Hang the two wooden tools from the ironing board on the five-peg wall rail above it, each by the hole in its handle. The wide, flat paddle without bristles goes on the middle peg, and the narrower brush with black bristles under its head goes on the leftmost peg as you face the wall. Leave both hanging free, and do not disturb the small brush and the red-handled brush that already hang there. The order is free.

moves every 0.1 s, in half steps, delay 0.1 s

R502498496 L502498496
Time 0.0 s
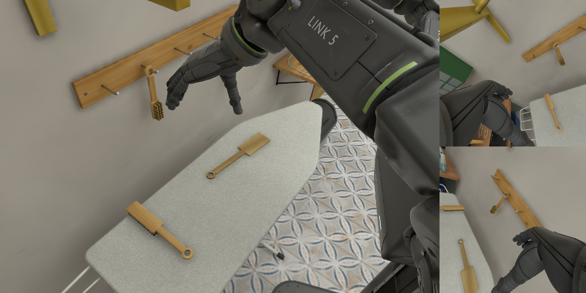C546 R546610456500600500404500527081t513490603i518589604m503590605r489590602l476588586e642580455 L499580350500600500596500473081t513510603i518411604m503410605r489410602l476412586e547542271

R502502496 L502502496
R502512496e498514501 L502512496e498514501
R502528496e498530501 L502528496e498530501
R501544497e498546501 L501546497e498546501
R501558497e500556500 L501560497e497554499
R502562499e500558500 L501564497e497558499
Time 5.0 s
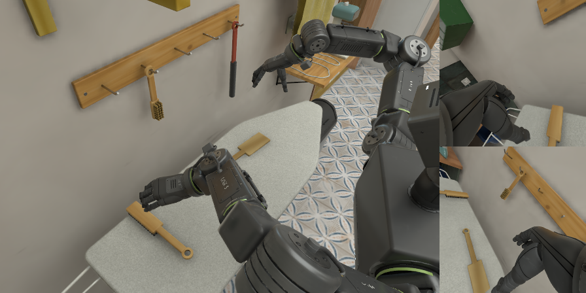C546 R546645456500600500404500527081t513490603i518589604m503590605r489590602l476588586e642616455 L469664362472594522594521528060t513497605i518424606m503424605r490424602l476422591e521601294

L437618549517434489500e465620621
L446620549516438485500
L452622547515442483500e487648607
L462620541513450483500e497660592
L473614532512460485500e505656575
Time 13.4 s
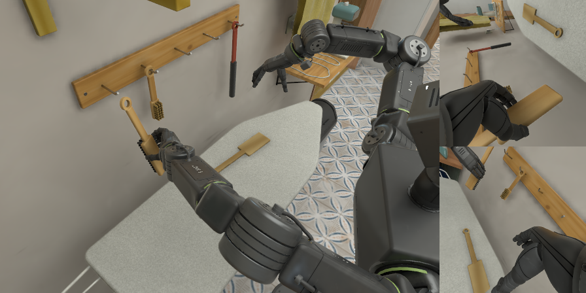C546 R546645456500600500404500527081t513490603i518589604m503590605r489590602l476588586e642616455 L461659400423554533459498409038t514492605i517441605m504441605r489441602l477443592e520606305

L493494504t499471494i500516496l501502500
hold
L501498497500502500500
hold
hold
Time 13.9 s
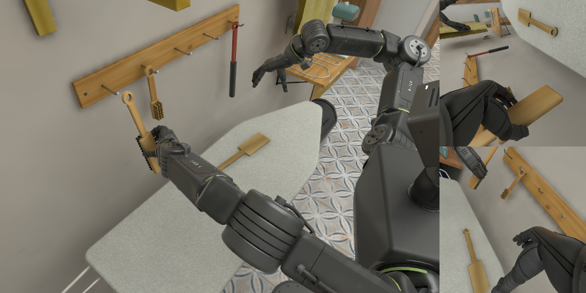C546 R546645456500600500404500527081t513490603i518589604m503590605r489590602l476588586e642616455 L460659401423553536455495411039t514492605i518441606m504441605r489441602l477443592e521606308

hold
L493500504500498500500e498512511
L486502511
L474504523
L466506529500498500500
L467508530
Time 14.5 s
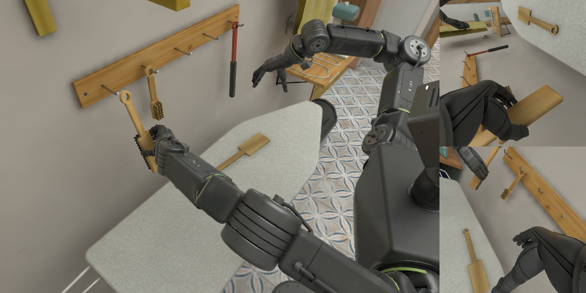C546 R546645456500600500404500527081t513490603i518589604m503590605r489590602l476588586e642616455 L457659404423553535456495411038t514492605i518441606m504441605r489441602l477443592e521609313

L471508525e500542545
L475510520e497546537
L476512518501498502500e496548531
L473512517503498508500e494554528
L470514519506496513500e493560526
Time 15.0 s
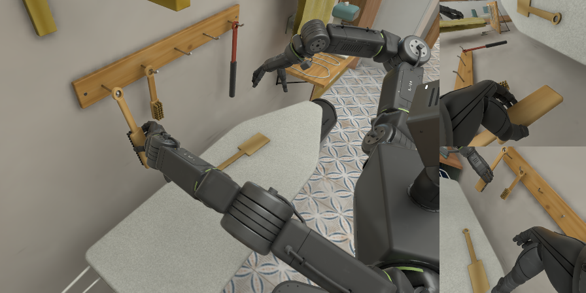C546 R546645456500600500404500527081t513490603i518589604m503590605r489590602l476588586e642615455 L450662409423553534456495410039t514492605i518441606m504441605r489441602l477443592e521618320

L464514522508494521500e490572525
L461512525510494524500
L462510522510494524500
L467510516510494520500
L476510510507496515500
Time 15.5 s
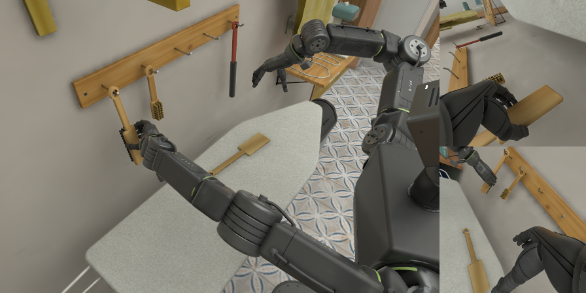C546 R546645456500600500404500527081t513490603i518589604m503590605r489590602l476588586e642615455 L442664414415541534460494409038t514492605i518441606m504441605r489441602l477443592e520632326

L487508506505496511500
L494504502
hold
L502498496501500502500
hold
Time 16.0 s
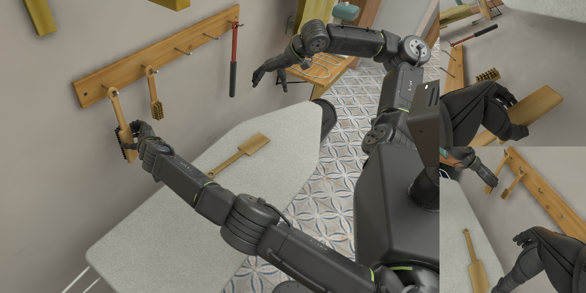C546 R546645456500600500404500527081t513490603i518589604m503590605r489590602l476588586e642615455 L439666416412535533462494408038t514492605i518441606m504441605r489441602l477443592e521637329

hold
hold
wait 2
L505498492
hold
hold
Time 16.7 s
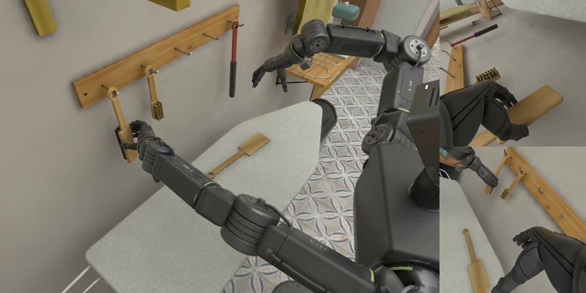C546 R546645456500600500404500527081t513490603i518589604m503590605r489590602l476588586e642615455 L439666416412534534462494408038t514492605i518441606m504441605r489441602l477443592e521637329

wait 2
L503498493t499478497i499512497m500507498l499501500
L504500491t500492499i500504499m500502499r500501500l500501500
L501500487t500501500i500499500m500499500r500499500l500499500
L501500487t500501500r500498500l501498500
L500498488t500501500i500498500m500498500r500497500l500498500
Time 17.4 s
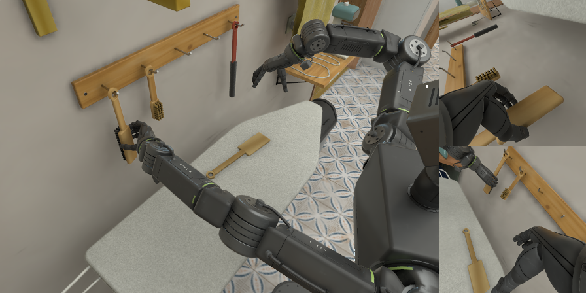C546 R546645456500600500404500527081t513490603i518589604m503590605r489590602l476588586e642615455 L439666415412534534462494408041t513494604i518441606m504441605r489441602l477443592e520636327

L504498491t501501500i500497500m500497500r500497500l500497500
L514498489t501504500i500493500m500493500r500493500l500493500
L531498485t500507500i500486500m500487501r500487500l500484499
L557498474t499509500i500483500m500484501r500484500l500483498
L581498463t499505500i500488499m500488500r500488500
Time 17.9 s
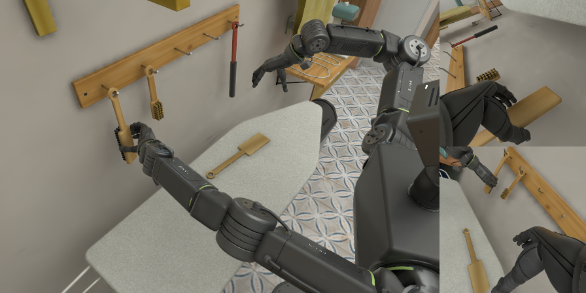C546 R546645456500600500404500527081t513490603i518589604m503590605r489590602l476588586e642616455 L440666414412534533462494408054t513499604i518432606m504433605r489432602l477433592e518633323

L598496457t499500500e481430413
L604496455t500497500l500497499e490436424
L590496462r500499500e498448444
L567500472e501464464
L539500483i499500500
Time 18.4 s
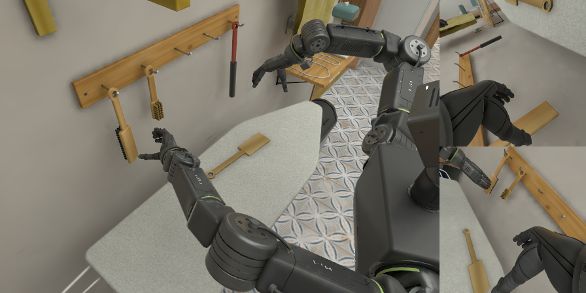C546 R546645456500600500404500527081t513490603i518589604m503590605r489590602l476588586e642616455 L459666406412534534462494408068t513501604i518420605m504421605r489420602l477419590e515619305

hold
hold
hold
L502498496
hold
